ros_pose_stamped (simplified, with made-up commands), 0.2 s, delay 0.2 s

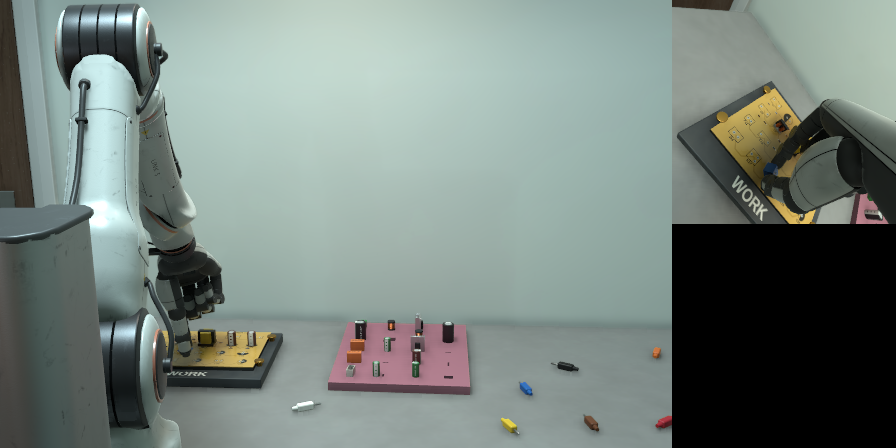R 662 112 66, -5 -17 -98, 96 26 -9, 1, tips 32 47 177, 30 81 179, 8 57 91, -14 53 83, -30 54 77. Base. Camera -658 -344 593, 96 14 -23, 13 -99 -3
pose: {position: {x: 0.6616, y: 0.1119, z: 0.0661}, orientation: {x: 0.603, y: 0.793, z: -0.085, w: 0.033}}
gripper: {position: 0.0014}
thumb: {thumb_x: 0.0319, thumb_y: 0.0467, thumb_z: 0.1769}
index: {index_x: 0.0300, index_y: 0.0812, index_z: 0.1785}
middle: {middle_x: 0.0075, middle_y: 0.0574, middle_z: 0.0910}
ring: {ring_x: -0.0137, ring_y: 0.0535, ring_z: 0.0833}
little: {little_x: -0.0301, little_y: 0.0535, little_z: 0.0773}
base: {forward: 0.0000, left: 0.0000, turn_left: 0.000}

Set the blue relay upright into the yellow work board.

pose: {position: {x: 0.6616, y: 0.1104, z: 0.0635}, orientation: {x: 0.610, y: 0.791, z: -0.023, w: -0.033}}
gripper: {position: 0.0005}
thumb: {thumb_x: 0.0321, thumb_y: 0.0493, thumb_z: 0.1763}
index: {index_x: 0.0298, index_y: 0.0782, index_z: 0.1776}
middle: {middle_x: 0.0076, middle_y: 0.0575, middle_z: 0.0910}
ring: {ring_x: -0.0142, ring_y: 0.0536, ring_z: 0.0835}
little: {little_x: -0.0292, little_y: 0.0532, little_z: 0.0776}
base: {forward: 0.0000, left: -0.0001, turn_left: 0.000}
